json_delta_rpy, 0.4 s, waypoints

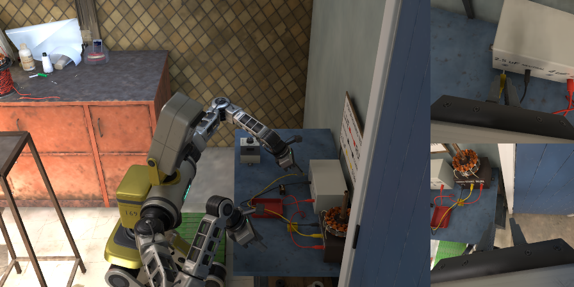R 399 -215 1004, 52 24 -82, 42 -91 0, 31. L 484 358 834, 58 10 -81, 17 -99 0, 11. Base. Camera 521 -1236 2090, -19 80 -57, 98 21 -4

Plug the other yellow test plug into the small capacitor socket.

{"right": {"position": {"x": 0.1, "y": 0.0, "z": 0.0}}, "left": {"position": {"x": 9.4, "y": 1.9, "z": 0.7}, "rotation": {"roll": 0.0, "pitch": 0.0, "yaw": 0.1}, "grip": 0.00}, "base": {"forward": 0.3, "left": 0.0, "turn_left": 0.0}}
